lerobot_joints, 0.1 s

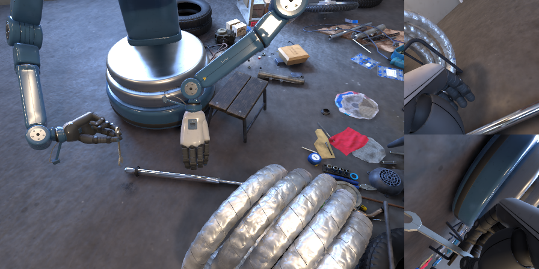R joints 6 33 -26 68 106 -91 144, 473 -200 203, 29 94 -17, -93 24 -28, 6, tips 22 52 176, 35 79 178, 9 79 178, -14 61 79, -31 59 72. L joints 47 34 -105 96 -2 -55 96, 585 100 157, 4 0 -100, -99 15 -4, 87, tips 22 -13 177, 30 -123 178, 6 -121 178, -17 -120 172, -39 -122 155. Torso joints 22. Camera 1190 78 1002, -64 8 -77, 15 99 -3
{"right_j1.pos": 5.6, "right_j2.pos": 32.7, "right_j3.pos": -26.2, "right_j4.pos": 68.0, "right_j5.pos": 105.6, "right_j6.pos": -91.3, "right_j7.pos": 143.8, "right_grip.pos": 4, "right_thumb_x.pos": 21.7, "right_thumb_y.pos": 52.0, "right_thumb_z.pos": 176.3, "right_index_x.pos": 34.6, "right_index_y.pos": 78.9, "right_index_z.pos": 178.4, "right_middle_x.pos": 8.5, "right_middle_y.pos": 79.1, "right_middle_z.pos": 177.7, "right_ring_x.pos": -14.1, "right_ring_y.pos": 60.6, "right_ring_z.pos": 79.5, "right_little_x.pos": -31.0, "right_little_y.pos": 59.1, "right_little_z.pos": 72.3, "left_j1.pos": 46.8, "left_j2.pos": 34.4, "left_j3.pos": -104.6, "left_j4.pos": 95.6, "left_j5.pos": -2.4, "left_j6.pos": -55.5, "left_j7.pos": 96.4, "left_grip.pos": 64, "left_thumb_x.pos": 21.7, "left_thumb_y.pos": -13.3, "left_thumb_z.pos": 176.6, "left_index_x.pos": 29.5, "left_index_y.pos": -122.8, "left_index_z.pos": 178.2, "left_middle_x.pos": 5.7, "left_middle_y.pos": -120.6, "left_middle_z.pos": 177.8, "left_ring_x.pos": -17.5, "left_ring_y.pos": -120.1, "left_ring_z.pos": 172.4, "left_little_x.pos": -39.0, "left_little_y.pos": -122.0, "left_little_z.pos": 155.3, "t1.pos": 22.0}

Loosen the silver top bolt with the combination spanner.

{"right_j1.pos": 5.6, "right_j2.pos": 32.7, "right_j3.pos": -26.2, "right_j4.pos": 67.9, "right_j5.pos": 105.6, "right_j6.pos": -91.4, "right_j7.pos": 143.7, "right_grip.pos": 0, "right_thumb_x.pos": 24.5, "right_thumb_y.pos": 79.5, "right_thumb_z.pos": 165.5, "right_index_x.pos": 31.2, "right_index_y.pos": 64.2, "right_index_z.pos": 172.6, "right_middle_x.pos": 7.7, "right_middle_y.pos": 67.9, "right_middle_z.pos": 172.5, "right_ring_x.pos": -14.3, "right_ring_y.pos": 61.0, "right_ring_z.pos": 79.0, "right_little_x.pos": -30.4, "right_little_y.pos": 59.0, "right_little_z.pos": 72.3, "left_j1.pos": 46.2, "left_j2.pos": 29.9, "left_j3.pos": -105.0, "left_j4.pos": 91.6, "left_j5.pos": -1.9, "left_j6.pos": -54.9, "left_j7.pos": 95.4, "left_grip.pos": 58, "left_thumb_x.pos": 21.6, "left_thumb_y.pos": -17.3, "left_thumb_z.pos": 176.6, "left_index_x.pos": 29.5, "left_index_y.pos": -118.8, "left_index_z.pos": 178.1, "left_middle_x.pos": 5.7, "left_middle_y.pos": -115.6, "left_middle_z.pos": 177.8, "left_ring_x.pos": -17.5, "left_ring_y.pos": -115.1, "left_ring_z.pos": 172.4, "left_little_x.pos": -39.0, "left_little_y.pos": -118.0, "left_little_z.pos": 155.3, "t1.pos": 22.6}
